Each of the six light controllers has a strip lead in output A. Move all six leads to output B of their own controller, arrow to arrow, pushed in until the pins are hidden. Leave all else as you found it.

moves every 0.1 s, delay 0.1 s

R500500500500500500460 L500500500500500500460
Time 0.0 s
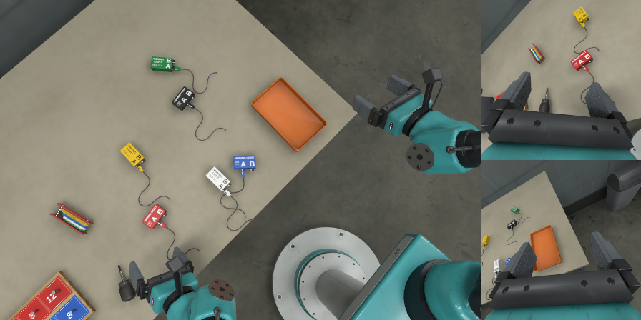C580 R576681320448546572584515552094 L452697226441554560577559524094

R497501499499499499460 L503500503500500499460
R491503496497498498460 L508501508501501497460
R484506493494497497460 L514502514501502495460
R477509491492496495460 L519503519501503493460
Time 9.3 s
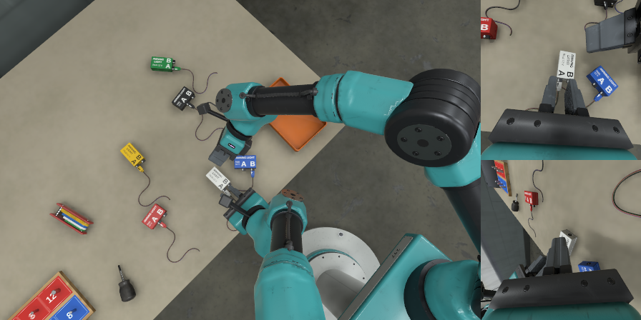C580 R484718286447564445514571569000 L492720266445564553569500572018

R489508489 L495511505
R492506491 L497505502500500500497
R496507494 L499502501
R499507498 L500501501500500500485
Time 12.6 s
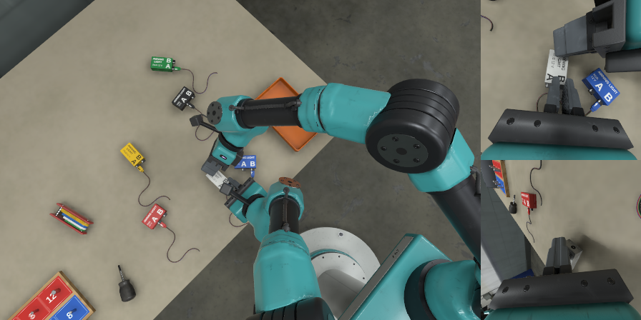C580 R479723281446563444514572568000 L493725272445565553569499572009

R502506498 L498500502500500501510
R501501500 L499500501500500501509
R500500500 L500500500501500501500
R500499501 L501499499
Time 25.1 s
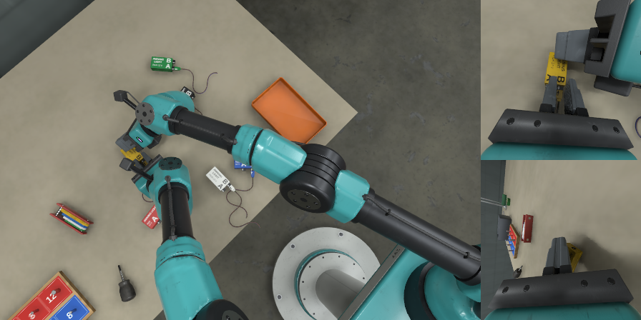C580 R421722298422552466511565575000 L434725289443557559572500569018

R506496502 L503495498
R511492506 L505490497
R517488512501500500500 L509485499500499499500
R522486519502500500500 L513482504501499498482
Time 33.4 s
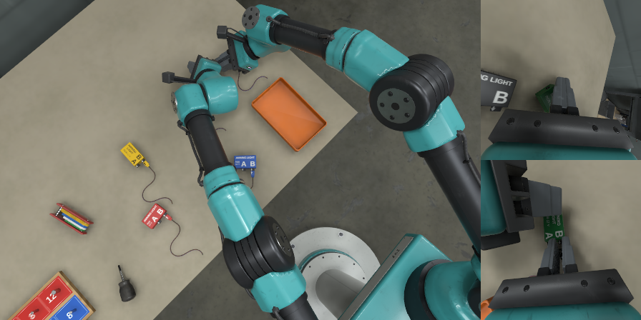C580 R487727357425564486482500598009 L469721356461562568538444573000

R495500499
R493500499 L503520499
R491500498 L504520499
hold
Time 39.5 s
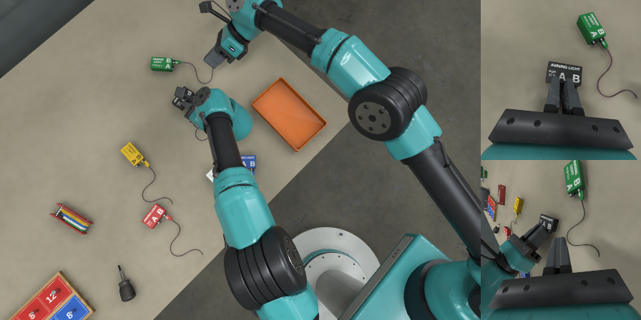C580 R481714353433564463506554584000 L465725329438564545558500581009

hold
L501499502500502500500
R498500499 L502499503500505500500
R495501496 L503500504500508500500
R491502493 L504500505500511500500
R488502491 L504499506500512500500
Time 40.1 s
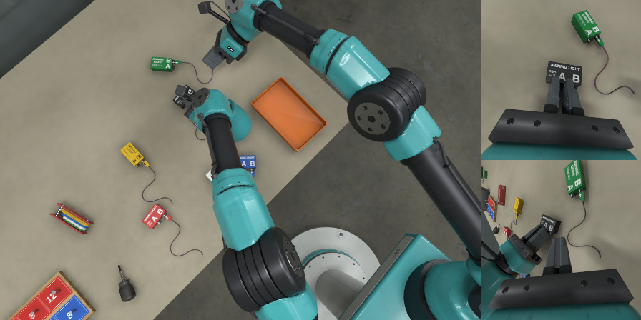C580 R480714353433564463505554584000 L465725330441564549564500577009

R485502489 L504500505500511500500
R486502489 L503500504500509500500
R488501491 L502500503501506500500
R494501496
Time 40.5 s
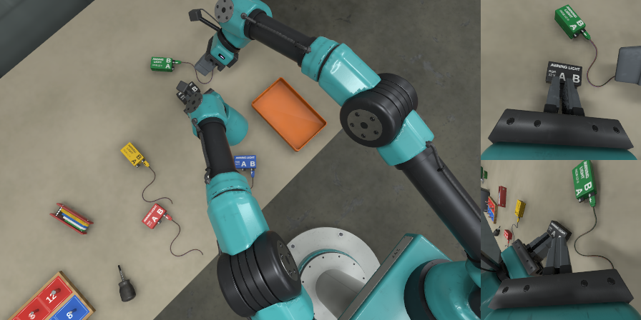C580 R474715348433564463506554584000 L467725333449564558576501566009

L501500500500501500500
R500500500 L500500500
hold
R500500500
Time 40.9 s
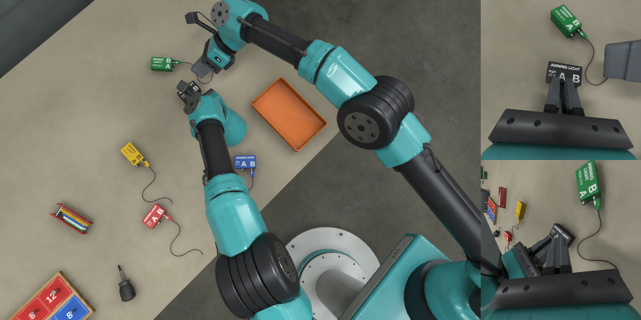C580 R472716347433564463506554584000 L467725333451564559577500564009

hold
R497502498
R491506495500499500500
R486509492
R484510490
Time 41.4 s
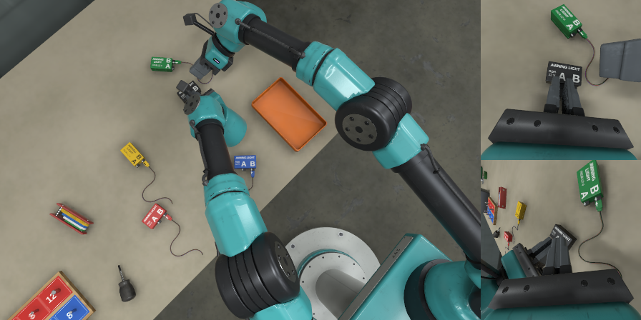C580 R470717346433564463505554584000 L467725333451564559577500564009

R485509491
R487511493
R492513495
R498513497
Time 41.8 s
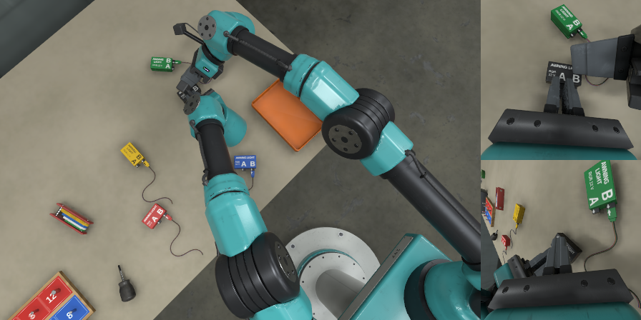C580 R464721342433564463505554584000 L467725333451564559577500564009

R501512499
R501516499
R502518498
hold
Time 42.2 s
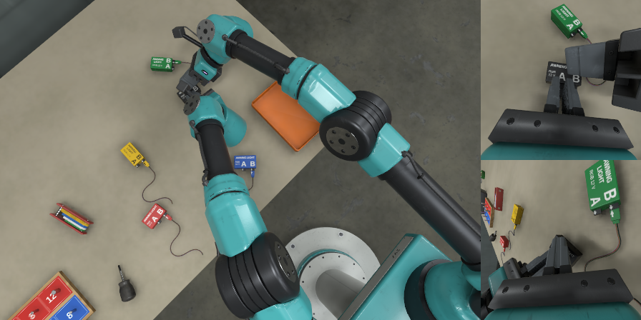C580 R463723342432564463504554584000 L467725333451564559577500564009

R501519498
hold
hold
R501518498 L501500498
R501517498 L503500496
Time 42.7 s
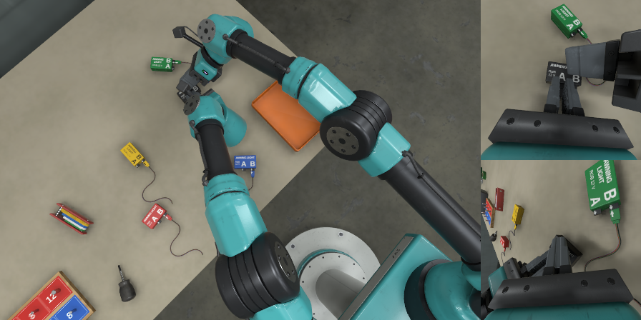C580 R463723342432563463504554584000 L467725333451564559577500564009

L504500495
L506500495
L509500501
R502517497 L512501508
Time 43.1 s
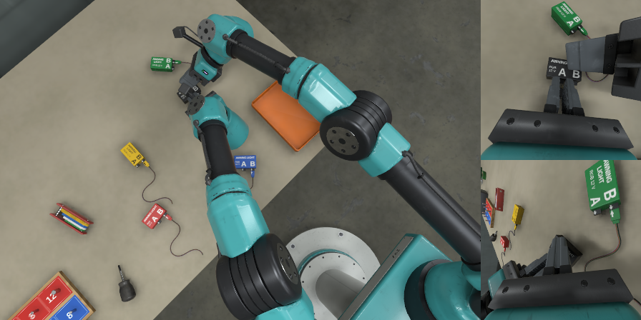C580 R463723342432563463504554584000 L469725331451564559577500564009

L510501510
L506501509
L502501505
hold
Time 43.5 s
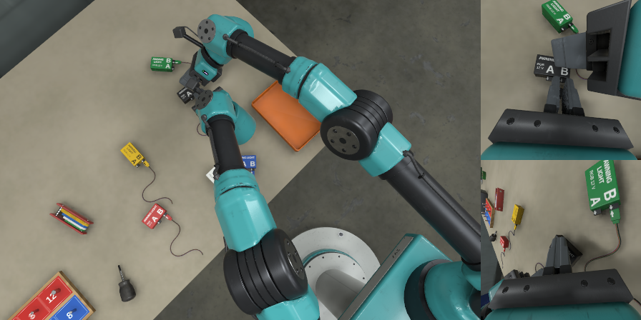C580 R463723342432563463504554584000 L473725335451564559577500564009

hold
L499500501
L499500502
L498501502
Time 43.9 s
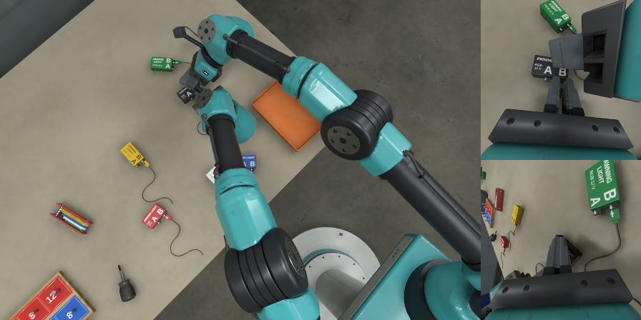C580 R463723342432563463504554584000 L473725335451564559577500564009

L498500502
L497500503
L496500504
L495500505500500500500
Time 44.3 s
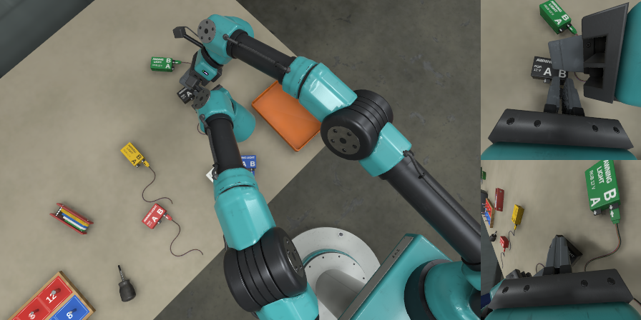C580 R463723342432563463504554584000 L473725336451564559577500564009

L494500507
hold
hold
hold
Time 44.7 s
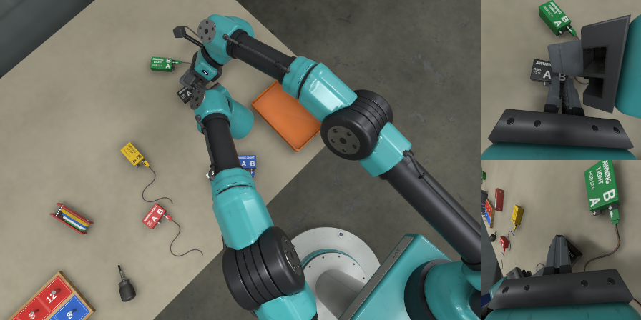C580 R463723342431563463504554584000 L472725337452565559577500564009

R501507498 L498500502
R502497500 L499500501
R510491505
R518487511 L501500500
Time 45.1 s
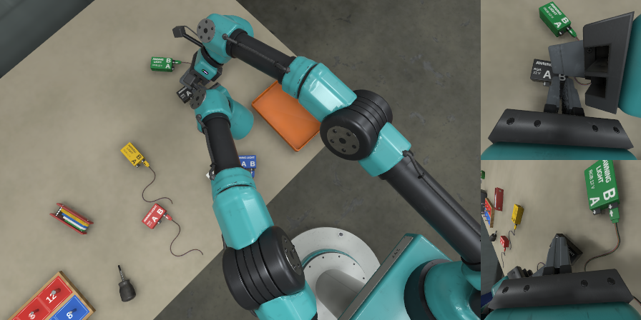C580 R464722342433564463505554584000 L472725337451564559577500564009

R519489513 L500500499500498500500
R517492511 L498499498500495500500
R520493512 L496500497500492500500
R524492515 L495500496500490500500
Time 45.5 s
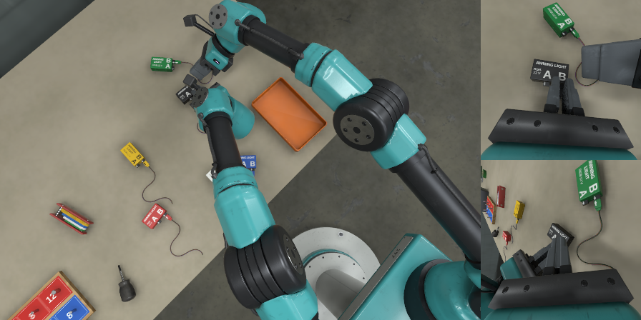C580 R472718347433564463505554584000 L471725337448564557574500567009

R521492514 L493500496500488500500
R514494510 L493499496500488500500
R509497506 L495500496500491500500
L497500498500494501500
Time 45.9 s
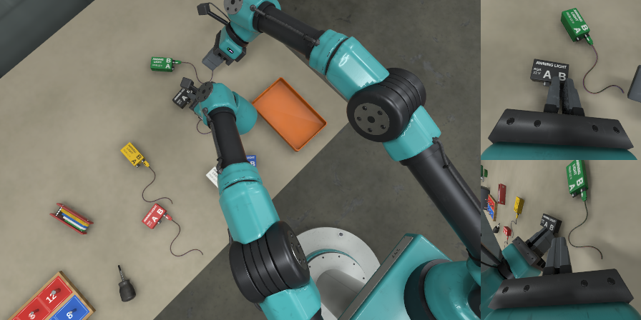C580 R480714353433564463505554584000 L468725335440565547562499579009

L498500499
L499501500500499500500
hold
R500500500 L500500500
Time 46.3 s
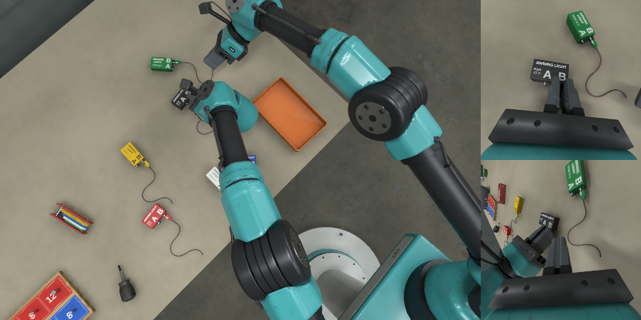C580 R481714353433564463505554584000 L468725335438564545558500581009

L500500500500500500510
L500500500500500500509
hold
hold
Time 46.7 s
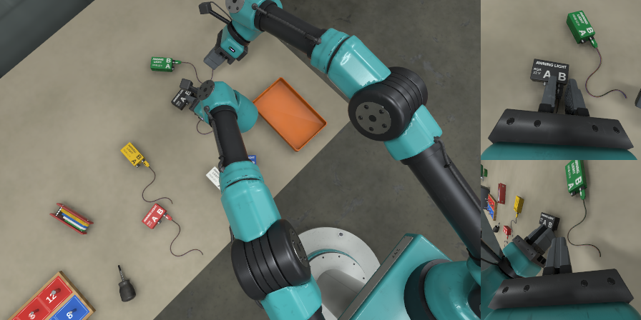C580 R481714353433564463505554584000 L468725334438564545558500581018

L501499500
L503494498
L507489495
R503497499 L510482491
R506493498 L512477488
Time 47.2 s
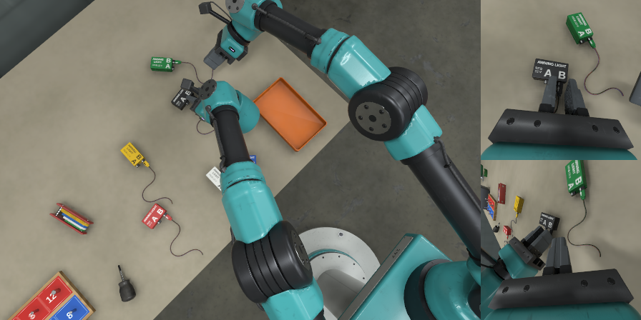C580 R481714353433564463505554584000 L469723333438564545558500581018

R512484495 L514471484
R518478492500500500540 L515468479499500500540
R523471491500500500540 L515466476499500500540
R525471491500500499540 L514468476500500500540
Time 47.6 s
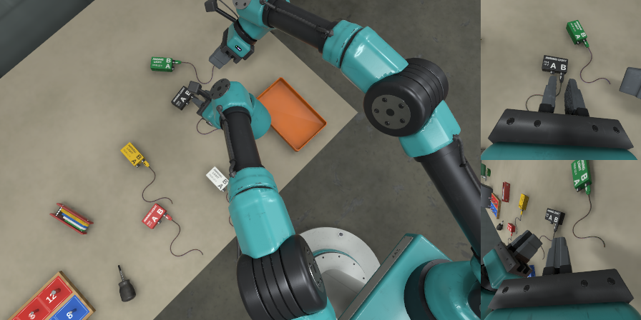C580 R486708351433564463505554584000 L475710326438564545558500581022

R522472492500500499540 L512471479500499500540
R518477492499499500540 L510476482
R514483494500499500540 L507483487
R510489496500500500536 L504489491
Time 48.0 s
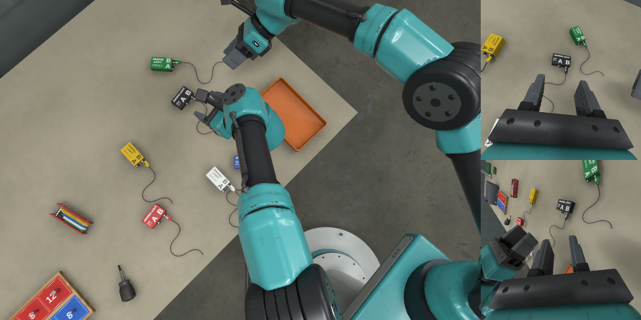C580 R495696347433564462505554584034 L481698317437564545558500581057

R505494498 L502495496
R501498500
L500500500
hold
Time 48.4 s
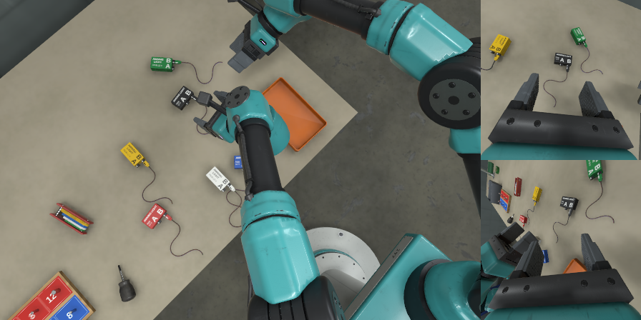C580 R498693346433564463505554584069 L482695314437564544558500582070

hold
hold
hold
hold
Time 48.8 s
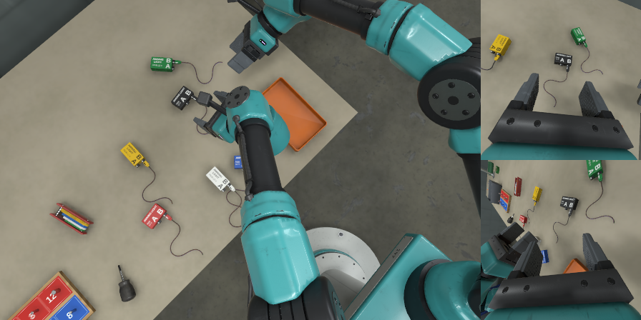C580 R498693346433564462505554584070 L482695314437564544558500582070

hold
hold
hold
hold
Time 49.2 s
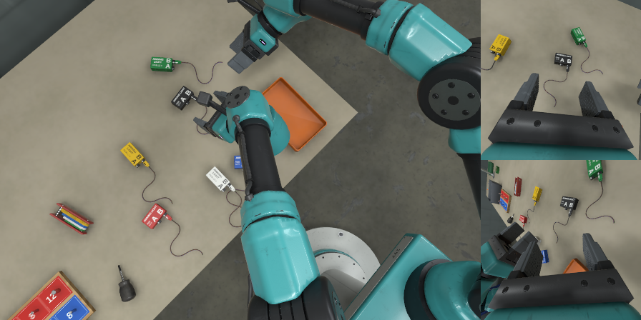C580 R498693346433564462505554584070 L482695314437564544558500582070

done
